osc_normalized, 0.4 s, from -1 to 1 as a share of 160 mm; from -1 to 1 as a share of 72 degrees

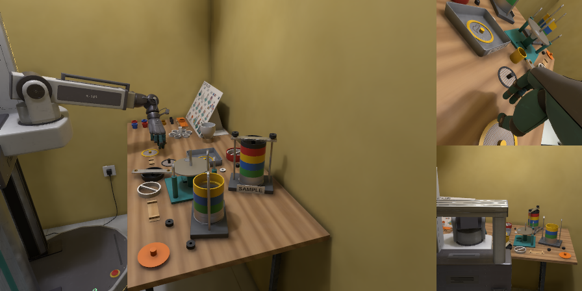R 523 -16 834, -9 1 -100, 2 -100 -2, 26, tips 15 27 122, 24 68 123, 6 68 123, -9 31 78, -18 32 70. Base. Camera 204 -1240 1376, 43 80 -40, 88 -47 0

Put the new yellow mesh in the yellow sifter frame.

[-0.201, 0.202, -0.048, -0.003, -0.006, -0.216, 0.45, 0.000, 0.000, 0.000, 0.000, 0.000, 0.000, 0.000, 0.000, 0.000, 0.000, 0.000, 0.000, 0.000, 0.000, 0.000, 0.000, 0.000, 0.000]
